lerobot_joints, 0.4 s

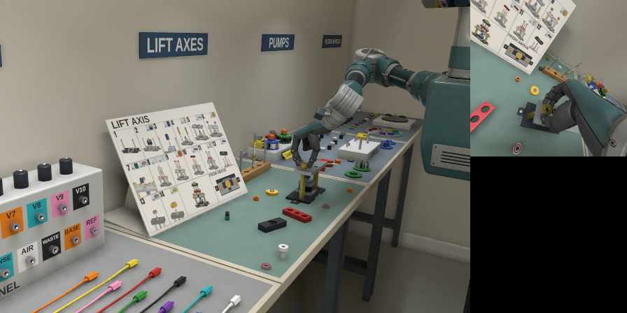R joints 103 33 -107 133 -122 91 -65, 433 -34 122, 0 0 -100, 97 -22 0, 19, tips 15 30 124, 24 63 125, 6 64 125, -10 41 57, -22 41 52. Torso joints 695. Base. Camera -11 1234 504, 45 -85 -27, -87 -48 5
{"j1.pos": 102.9, "j2.pos": 32.8, "j3.pos": -106.6, "j4.pos": 132.6, "j5.pos": -122.4, "j6.pos": 90.8, "j7.pos": -65.0, "grip.pos": 20, "thumb_x.pos": 15.1, "thumb_y.pos": 29.6, "thumb_z.pos": 123.9, "index_x.pos": 23.8, "index_y.pos": 62.7, "index_z.pos": 125.0, "middle_x.pos": 5.8, "middle_y.pos": 64.0, "middle_z.pos": 124.7, "ring_x.pos": -10.2, "ring_y.pos": 41.3, "ring_z.pos": 57.0, "little_x.pos": -21.6, "little_y.pos": 41.5, "little_z.pos": 51.7, "t1.pos": 695.4, "forward.pos": 0.0, "left.pos": 0.0, "turn_left.pos": 0.0}

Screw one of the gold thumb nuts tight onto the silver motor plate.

{"j1.pos": 103.7, "j2.pos": 35.2, "j3.pos": -107.3, "j4.pos": 133.8, "j5.pos": -124.0, "j6.pos": 86.5, "j7.pos": -70.8, "grip.pos": 25, "thumb_x.pos": 14.3, "thumb_y.pos": 26.1, "thumb_z.pos": 124.1, "index_x.pos": 24.0, "index_y.pos": 65.6, "index_z.pos": 124.5, "middle_x.pos": 6.5, "middle_y.pos": 67.2, "middle_z.pos": 124.8, "ring_x.pos": -9.3, "ring_y.pos": 40.6, "ring_z.pos": 57.3, "little_x.pos": -21.0, "little_y.pos": 40.7, "little_z.pos": 52.1, "t1.pos": 695.2, "forward.pos": 0.0, "left.pos": -0.1, "turn_left.pos": 0.0}
